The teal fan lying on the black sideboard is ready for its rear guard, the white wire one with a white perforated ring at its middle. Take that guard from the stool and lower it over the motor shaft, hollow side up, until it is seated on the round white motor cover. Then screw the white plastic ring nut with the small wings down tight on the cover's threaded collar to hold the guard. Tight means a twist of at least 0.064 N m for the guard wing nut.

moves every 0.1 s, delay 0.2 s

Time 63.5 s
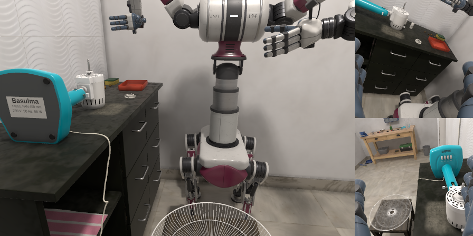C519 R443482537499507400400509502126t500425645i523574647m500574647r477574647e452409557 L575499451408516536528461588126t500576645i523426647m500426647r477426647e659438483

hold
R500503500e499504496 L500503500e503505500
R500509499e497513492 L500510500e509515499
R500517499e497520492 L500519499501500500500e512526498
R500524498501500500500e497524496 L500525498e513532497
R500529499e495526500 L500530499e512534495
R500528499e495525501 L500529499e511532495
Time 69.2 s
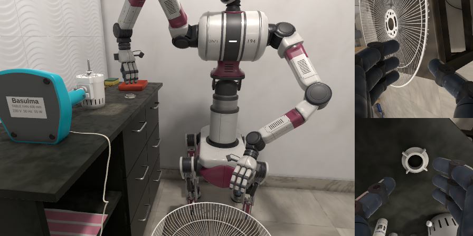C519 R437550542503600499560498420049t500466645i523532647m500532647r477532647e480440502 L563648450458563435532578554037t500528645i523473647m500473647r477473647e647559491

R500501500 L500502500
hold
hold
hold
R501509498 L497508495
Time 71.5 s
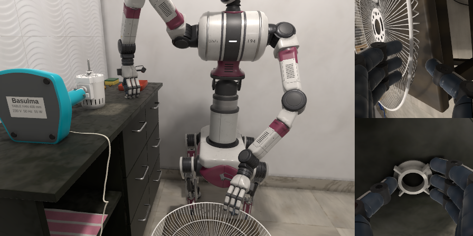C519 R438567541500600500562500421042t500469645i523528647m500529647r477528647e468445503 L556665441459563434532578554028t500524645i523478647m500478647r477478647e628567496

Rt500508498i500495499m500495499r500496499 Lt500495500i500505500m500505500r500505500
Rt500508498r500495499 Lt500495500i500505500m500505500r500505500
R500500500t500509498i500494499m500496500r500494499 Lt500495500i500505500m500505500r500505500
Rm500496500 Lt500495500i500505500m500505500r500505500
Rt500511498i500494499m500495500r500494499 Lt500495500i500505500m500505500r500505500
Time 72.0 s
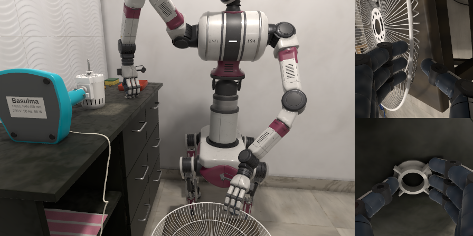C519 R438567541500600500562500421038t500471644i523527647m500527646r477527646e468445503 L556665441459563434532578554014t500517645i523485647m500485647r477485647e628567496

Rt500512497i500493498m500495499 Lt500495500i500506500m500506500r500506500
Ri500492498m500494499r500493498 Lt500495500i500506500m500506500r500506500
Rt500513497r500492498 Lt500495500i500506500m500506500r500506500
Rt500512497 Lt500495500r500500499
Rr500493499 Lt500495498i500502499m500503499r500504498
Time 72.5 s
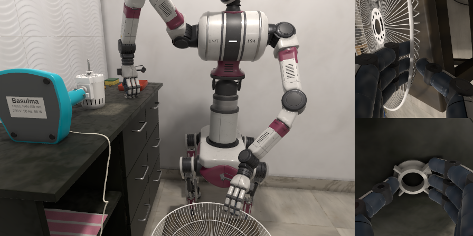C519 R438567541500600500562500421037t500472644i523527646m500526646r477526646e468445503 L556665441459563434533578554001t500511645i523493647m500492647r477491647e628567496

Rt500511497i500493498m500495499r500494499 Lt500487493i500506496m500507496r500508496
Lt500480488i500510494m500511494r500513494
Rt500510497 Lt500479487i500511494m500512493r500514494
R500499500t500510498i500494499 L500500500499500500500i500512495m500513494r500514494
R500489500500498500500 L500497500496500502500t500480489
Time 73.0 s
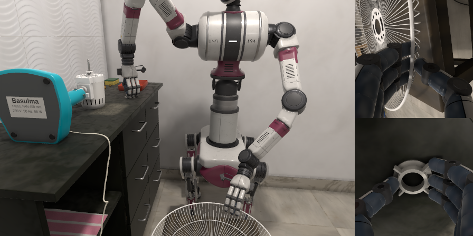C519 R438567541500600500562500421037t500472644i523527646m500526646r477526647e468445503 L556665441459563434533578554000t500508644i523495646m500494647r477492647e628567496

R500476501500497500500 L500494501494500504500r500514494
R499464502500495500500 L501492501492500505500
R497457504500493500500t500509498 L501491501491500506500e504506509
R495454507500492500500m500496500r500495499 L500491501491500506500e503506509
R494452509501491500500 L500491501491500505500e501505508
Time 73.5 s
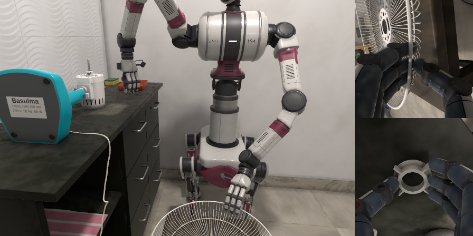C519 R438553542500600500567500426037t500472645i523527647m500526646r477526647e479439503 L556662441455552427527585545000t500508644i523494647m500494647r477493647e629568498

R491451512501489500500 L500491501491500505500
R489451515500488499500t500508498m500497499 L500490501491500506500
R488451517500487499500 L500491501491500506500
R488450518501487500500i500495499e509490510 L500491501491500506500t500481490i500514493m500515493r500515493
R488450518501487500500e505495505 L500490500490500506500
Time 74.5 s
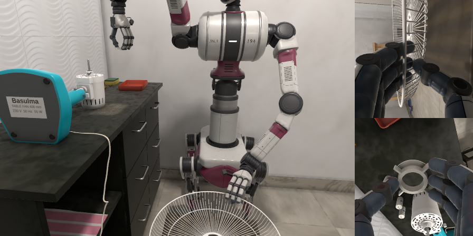C519 R428504556500600500591500458037t500472645i523527647m500526646r477527647e490429510 L556647441449523417512597520000t500507644i523492648m500492648r477492648e634569500

R493476508500493500500e493498505 L500469500498500501500
R495483506500495500500e493500503 L500478499
R497491504 L500488500
hold
L499498500497500502500
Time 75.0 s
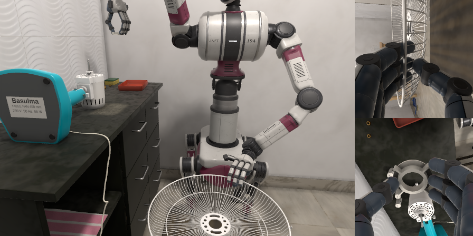C519 R425490561500600500596500470037t500472645i523527647m500526646r477527647e486429511 L556630441449522417512598519000t500507644i523492648m500492648r477492648e645564495

Lt500482491
hold
L501493501498501501500
L503481502498503501500
L505466503498506501500e528482491
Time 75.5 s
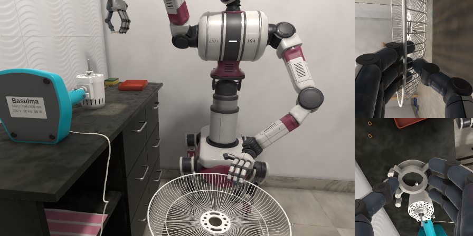C519 R424490561500600500596500470037t500472645i523527647m500526646r477527647e486429511 L556630441449521417511598518000t500508644i523492648m500492648r477492648e645564495

L507454504498508501500e536475489
L508446504498509501500e538470488
L508443505498509501500e537467489
L508442505497509501500e535465491
L508442505497509502500e533464493
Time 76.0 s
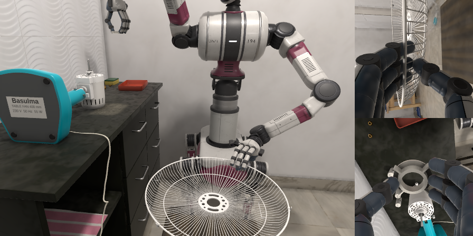C519 R424490561500600500596500470037t500472645i523527647m500526646r477527647e486429511 L559609443439522424514598517000t500508644i523492648m500492648r477492648e663550489

L508443505498510502500e532463496
L508443505498510501500t500483492i500517491m500517491e530463498
L508442504498509501500e529462501
L508442505498509502500e527462503
L507442505498510502500e525461505
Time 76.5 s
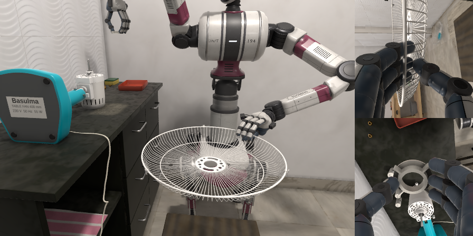C519 R424490561500600500596500470037t500472645i523527647m500526646r477527647e486429511 L564579446427522435517598514000t500508644i523492648m500492648r477492648e679530487

L507442505498510502500e524461508
L505442506498510501500e521461509
L501442508498511501500e516462508
L496443510498512502500e511464506
L490444512499512502500e505464502
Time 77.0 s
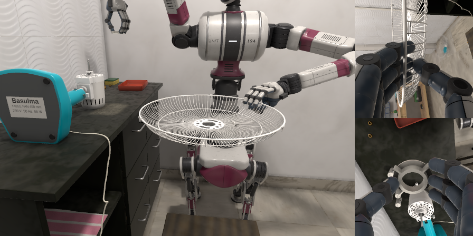C519 R424490561500600500596500470037t500472645i523527647m500526646r477527647e486429511 L567549450417522448519598510000t500508644i523492648m500492648r477492648e690507490

L482448515499513502500e498466496
L474452519499514502500e490469490
R500500500 L467459521499515501500e482472484
L462466523499515501500e474477479
L457473524499514502500t500484493i500518491m500518491r500516492e468483475
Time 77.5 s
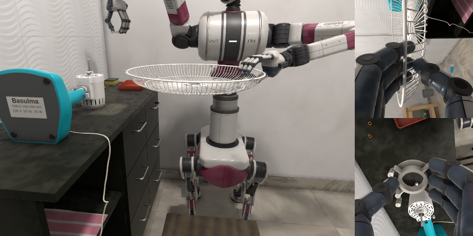C519 R424490561500600500596500471037t500472645i523527647m500526646r477527647e486429511 L558523458407521469521598505000t500508644i523492648m500492648r477492648e686486486

L454479524499513502500e463489473
L452483524499512502500e458494473
L451487524499512503500e455498474
L450490524500511503500e453502475
L449492523500510502500e449504478
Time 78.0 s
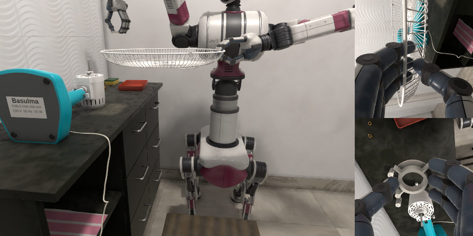C519 R424490561500600500596500471037t500472645i523527647m500526646r477527647e486429511 L534511471403522492522597500000t500508644i523492648m500492648r477492648e665476472

L448493520500508502500e448505481
L447493519500507502500e446504485
L447495518500506503500
L446496515500505503500
L446497513500504503500
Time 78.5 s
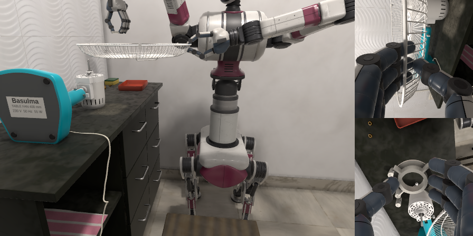C519 R424490561500600500596500470037t500472645i523527647m500526646r477527647e486429511 L506508483403523508522597496000t500508644i523492648m500492648r477492648e636474464

L445498513
L445499511500500502500
L445500509
L450501506
L457501504500498503500
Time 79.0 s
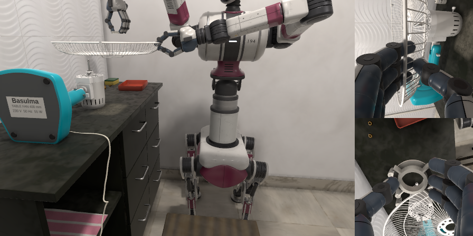C519 R424490561500600500596500470037t500472645i523527647m500526646r477527647e486429511 L474507490404523514522597495000t500508644i523492648m500492648r477492648e606473466

L466501502500497503500t500485493i500518490m500518489
L475501501
L485501499500498502500
hold
hold
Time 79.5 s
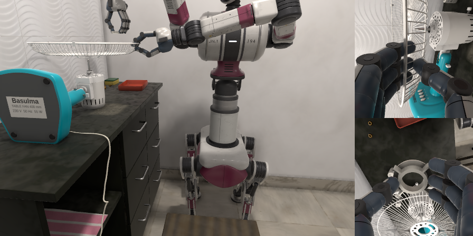C519 R424490561500600500596500470037t500472645i523527647m500526646r477527647e486429511 L458508492403522512522598495000t500508644i523493647m500493647r477492648e590475471

hold
L500499500
hold
hold
L502509500
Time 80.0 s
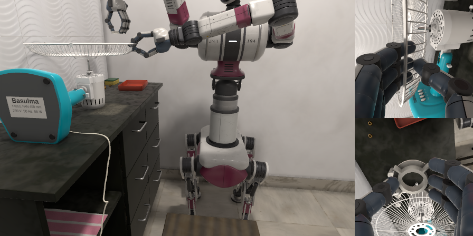C519 R424490561500600500596500470037t500472645i523527647m500526646r477527647e486429511 L457508492403522511522597495000t500508644i523493647m500493647r477492648e590474471

L503519501501500501500
L502524501
L501524500
L500523500
L500522500e501529495
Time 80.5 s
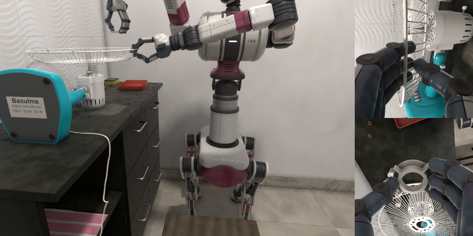C519 R424490561500600500596500470037t500472645i523527647m500526646r477527647e486429511 L458516492403523511523597496000t500508644i523493647m500493647r477493648e590482470

L500517500e501525497
L501513500e502520497
L501509501e502517498
L500508500e502516498
L500506500e502514498
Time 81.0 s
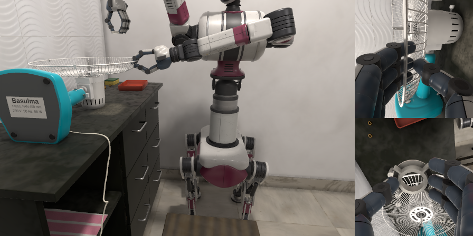C519 R424490561500600500596500470037t500472645i523527647m500526646r477527647e486429511 L458525492403523511523597496000t500508644i523493647m500493647r477493647e589490469

L500505500e502513498
Le502510499
L500501500
hold
hold
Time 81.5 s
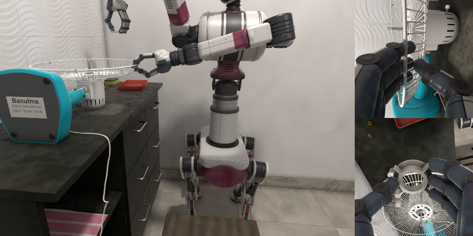C519 R424490561500600500596500470037t500472645i523527647m500526646r477527647e486429511 L458528492403523511522597496000t500508644i523493647m500493647r477493647e589493468

hold
L500500500499500501500
hold
hold
hold
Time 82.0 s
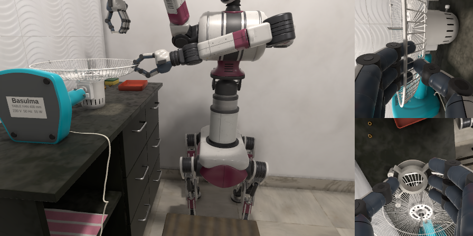C519 R424490561500600500596500470037t500472645i523527647m500526646r477527647e486429511 L458528492403523511523597495000t500508644i523493647m500493647r477493647e589492469

R497503489500488500500 L500500500501500500500t500491497i500512494m500511494r500510495
R494506478500475500500e504505491 Lt500498499i500502499m500502499r500502499
R491509466500461500500e507505491 L500500499500500501500t500501500i500499500m500499500r500499500
R488512457500452500500e512500497 Lt500503500i500497500m500498500r500498500
R487513452500446500500e510502495 Lt500504500i500497499m500497499r500497499
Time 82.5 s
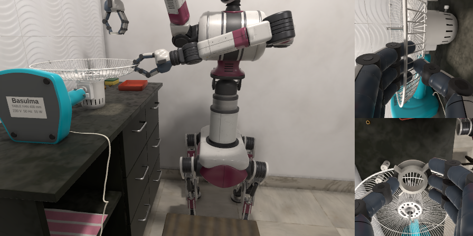C519 R421493551500600500599500512037t500472645i523527647m500526646r477527647e488430509 L458528492403523511523597496000t500509643i523491648m500491648r477491648e589491469

R486514451499444500500e507502495 Lt500508501i500493499m500493499r500492499
R486515451499443500500e505498500 L500500500t500519501i500486499m500490498r500486499
R486514451499443501500i500494498e501502497 L501500501t500526501i500480499m500479499r500484499
R486513451499444501500e498504496 L510497500501500501500t500519501i500483500m500482500r500483500
R486514451499445500500e495501500 L520496497i500488500r500488500
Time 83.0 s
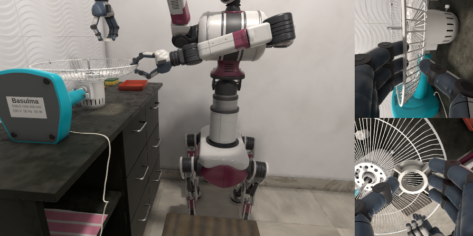C519 R415499528500600501550499587037t500472645i523527647m500526646r477527647e491431507 L459528492403523511522597496025t500524645i523479647m500480646r477479647e589492469

R487514452499448500500e492502500 L528493496
R488515456499452500500e491508494 L533490497
R489517459499456501500e489509493 L538490496i500499500
R489520463499462501500 L541490494
R493523476499474500500 L538491496
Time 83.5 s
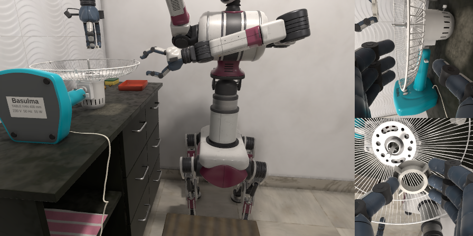C519 R409508503500600501462499592037t500472645i523527646m500526646r477527647e487435504 L474524490403522510522598497049t500534645i523467647m500468646r477467647e604489464

R496528489499485500500 L531492497
R498530496499492500500 L522494497
R500529499499495501500 L516496498
R500524501500497501500 L509498500
R500518501500498500500
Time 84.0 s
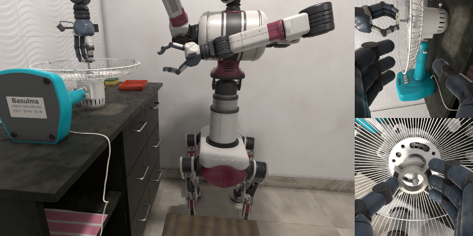C519 R407522496500600500436500577037t500472645i523527646m500526646r477527647e482438502 L489520488403522511522598497049t500534645i523467647m500468646r477467647e618485462

R500510500
R500504500
hold
hold
hold
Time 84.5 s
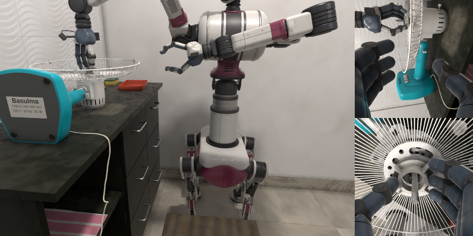C519 R407527496500600500435500576037t500472645i523527646m500526646r477527647e481440502 L489520488403522511522598497049t500534645i523467647m500468646r477467647e619484462

hold
R499500502
hold
R499502502
hold
R500502500
R500503500
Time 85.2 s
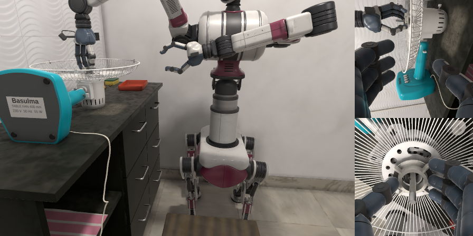C519 R406527497500600500435500576037t500472645i523527646m500526646r477527647e480440502 L489520488403522511522598497049t500534645i523467647m500468646r477467647e619485461

R500503500
R500503500
R500502500
R500502500
R500502500
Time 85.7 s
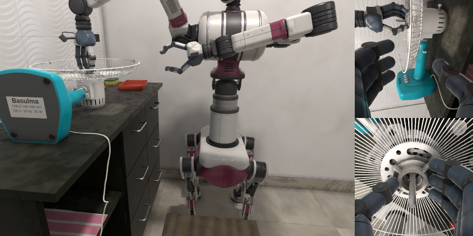C519 R406529497500600500435500576037t500472645i523527646m500526646r477527647e480440501 L489520488403522511522598497049t500534645i523467647m500468646r477467647e619484461

R500503500
R500503500
R500500500
hold
hold
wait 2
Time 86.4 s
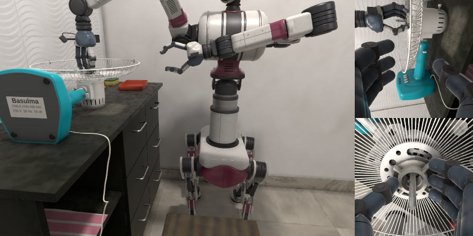C519 R406529497500600500435500576037t500472645i523527646m500526646r477527647e480440501 L489520488403522511522598497049t500534645i523467647m500468646r477467647e619485461

hold
R500500500500525500500
R501500500500549500500
R502500500500560500500t500510498m500497500r500494499
R502500500500561500500
R502500500500561500500
R502500500500561500500
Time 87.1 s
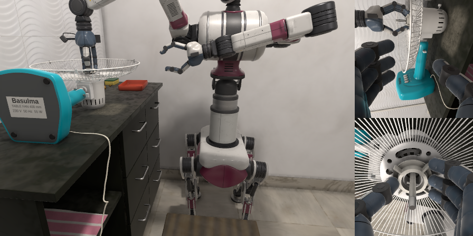C519 R407529497500600500508500600037t500471645i523527646m500526646r477526647e483448494 L489520488403522511522598497049t500534645i523467647m500468646r477467647e619484461

R502500500500561500500
R501500500500561500500t500509498i500495499m500498500r500495499
R501500499500560500500
R501500499500560500500t500508498m500499500r500496499
R501500499500561500500
